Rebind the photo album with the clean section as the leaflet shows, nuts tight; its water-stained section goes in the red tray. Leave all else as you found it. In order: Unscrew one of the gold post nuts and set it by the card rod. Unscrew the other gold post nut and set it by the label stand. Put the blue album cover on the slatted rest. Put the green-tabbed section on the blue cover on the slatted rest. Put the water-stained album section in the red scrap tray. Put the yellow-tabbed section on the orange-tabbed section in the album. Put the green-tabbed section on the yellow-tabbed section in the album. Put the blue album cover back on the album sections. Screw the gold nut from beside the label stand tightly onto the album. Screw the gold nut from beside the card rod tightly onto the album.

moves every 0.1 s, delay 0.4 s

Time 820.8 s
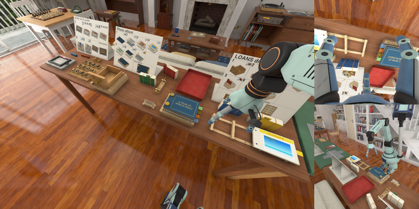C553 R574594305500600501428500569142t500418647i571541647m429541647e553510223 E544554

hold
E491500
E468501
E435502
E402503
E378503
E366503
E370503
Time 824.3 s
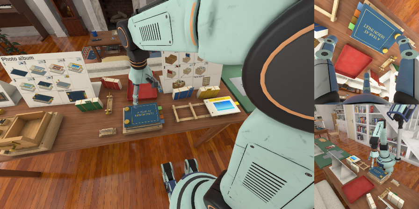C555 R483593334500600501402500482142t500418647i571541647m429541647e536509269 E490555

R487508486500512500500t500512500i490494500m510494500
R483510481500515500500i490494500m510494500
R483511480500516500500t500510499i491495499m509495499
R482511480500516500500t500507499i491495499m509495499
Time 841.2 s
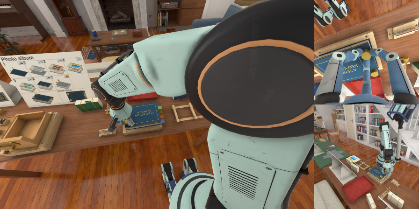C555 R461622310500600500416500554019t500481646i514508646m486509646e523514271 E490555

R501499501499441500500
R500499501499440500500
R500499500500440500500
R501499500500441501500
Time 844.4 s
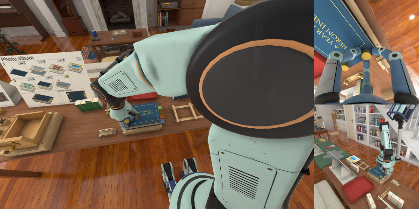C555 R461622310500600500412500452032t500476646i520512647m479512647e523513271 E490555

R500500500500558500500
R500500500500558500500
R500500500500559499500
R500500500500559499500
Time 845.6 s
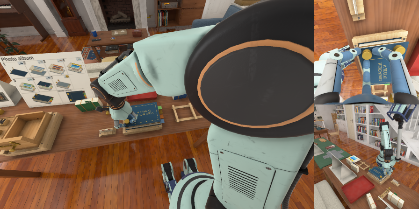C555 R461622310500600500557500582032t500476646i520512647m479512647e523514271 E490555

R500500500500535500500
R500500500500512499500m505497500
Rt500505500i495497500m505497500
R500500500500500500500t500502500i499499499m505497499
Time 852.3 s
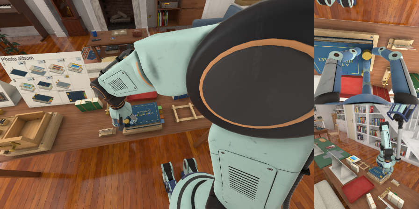C555 R461621310500600500408500538031t500476646i520511646m480512647e523513271 E490555

R500500500500560500500
R500500500501559500500
R500500500501558500500
R500500500500559500500
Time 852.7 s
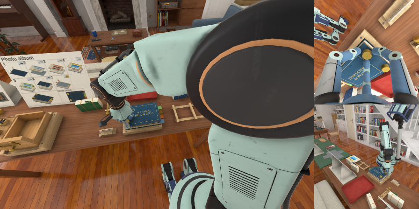C555 R461621310500600500472500596031t500476646i520511646m480512647e523513271 E490555

R500500500500559500500
R500500500500559499500
R500500500501559499500
R500500500501558500500
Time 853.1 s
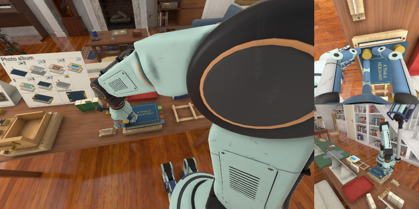C555 R461621310500600500558500582031t500476646i520511646m480512647e524513271 E490555

R500500500501546500500t500504500i496498500m505497500
R500500500500523500500
Rt500504500i496498500m505497500
Rt500504500i496498500m505497499
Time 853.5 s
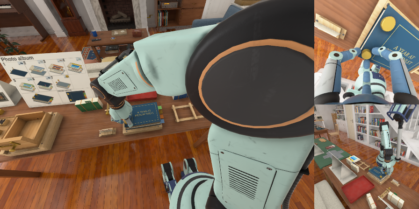C555 R461621310500600500600500508031t500476646i520511646m480512647e523514271 E490555

R500500500500500500500t500504500i495498500m501499499
Rt500501500i497499499m503498499
Rt500505498i493496496m508495496
Rt500508496i488493493m514492493
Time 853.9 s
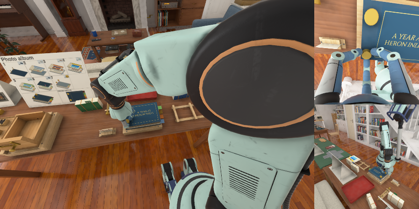C555 R461621310500600500597500476023t500480646i517510647m484509647e524513271 E490555

R500500500500487500500t500507497i490494495m511494495
R500500500500463500500t500507497
R500500500500446500500m510494495
R500499500500441500500t500507496m511494494
R500499500499441500500t500508496i489493494m513493493
R500500500499440500500t500509496i487492493m514492493
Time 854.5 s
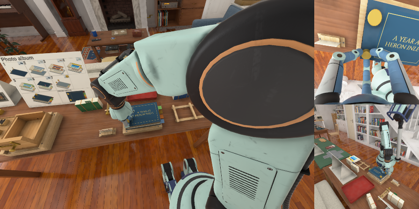C555 R461621310500600500600500491020t500481646i515509646m485508647e524513271 E490555

R500500500499440501500
R500499499499441501500t500509496
R500499499500440500500m514492492
R500500499500441500500
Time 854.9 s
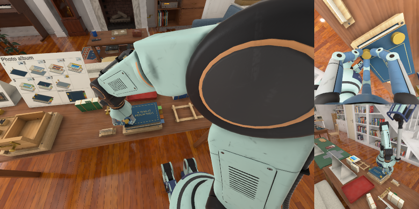C555 R461621310500600500570500571020t500481646i515509646m485508647e523513271 E490555

R500500500499442500500
R500499500499442500500
R500499500500441500500
R500500500500441501500
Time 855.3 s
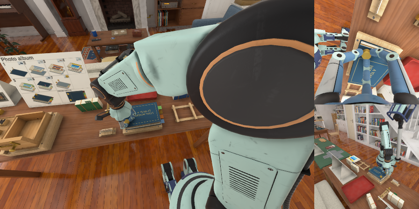C555 R461621310500600500488500599019t500481646i515509646m485508647e524513271 E490555

R500500500499441500500
R501499500499440500500
R500499500500439500500
R501500500500441500500
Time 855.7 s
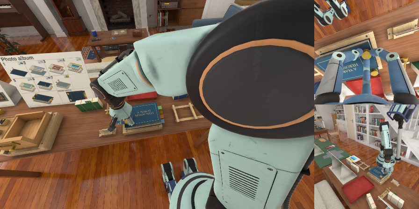C555 R461621310500600500416500554019t500481646i515509646m485508647e524513271 E490555

R501500500500440500500
R500500501499441500500
R500499501499441500500
R500499501500441501500
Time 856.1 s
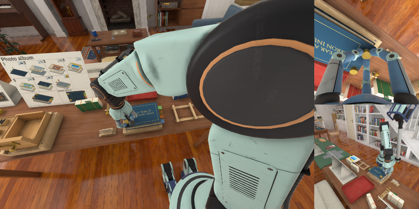C555 R461621310500600500405500467019t500481646i515509646m485508646e524513271 E490555

R500500500500440501500
R500500500500440500500
R500500501500453500500
R500500501500477500500
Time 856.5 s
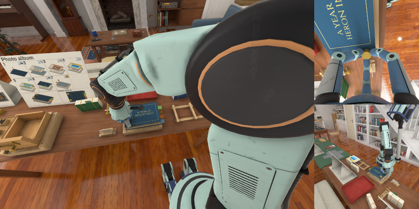C555 R461621310500600500465500406019t500482646i515509646m485508647e523514271 E490555

hold
hold
Rt500507497i491493495m511495495
Rt500502499i497498498m504498498
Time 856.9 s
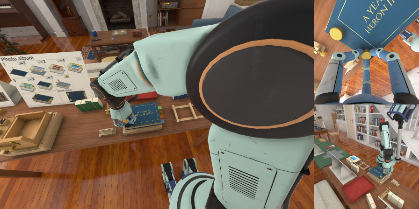C555 R461621310500600500538500408019t500482646i515509646m485508647e523513271 E490555

Rt500499500i501501500m499500500
Rt500497500i503502500m497501500
Rt500496500i503502500m497502500
hold
Rt500499500
Ri502501500m497501500
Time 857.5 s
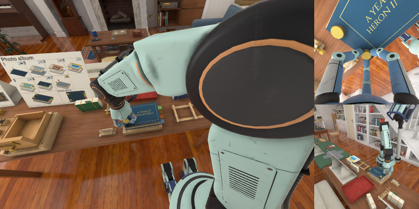C555 R461621310500600500539500408021t500481646i516510646m484509647e523513271 E490555

R500500500500504500500t500499500i502500500
R500499500500525500500t500499501m498501500
R500499500500547500500
R500500500500557500500
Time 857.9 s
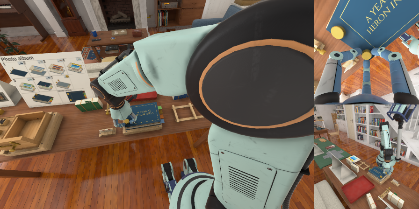C555 R461621310500600500539500408028t500477646i519512646m481511647e523513271 E490555

R500500500500558500500
R500500500501559500500
R500500499501560499500
R500500499500559499500
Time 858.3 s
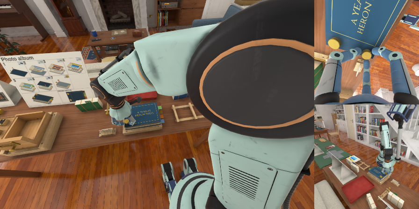C555 R461621310500600500493500400031t500477647i520512646m479512647e524513271 E490555

R500500500500560500500
R500500501500559500500
R500500500500559500500
R500500500500559500500
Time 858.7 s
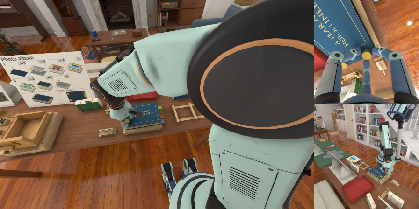C555 R461621310500600500418500443032t500477647i520512646m479512647e524513271 E490555

R500500500501559500500
R500500500501559500500
R500500500500558500500
R500500500500560500500
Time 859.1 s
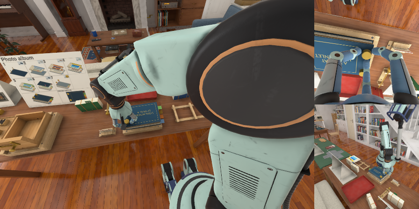C555 R461621310500600500404500528032t500477647i520512646m479512647e524513271 E490555

R500500500500559500500
R500500500500559500500
R500500500500560500500
R500500500501559499500
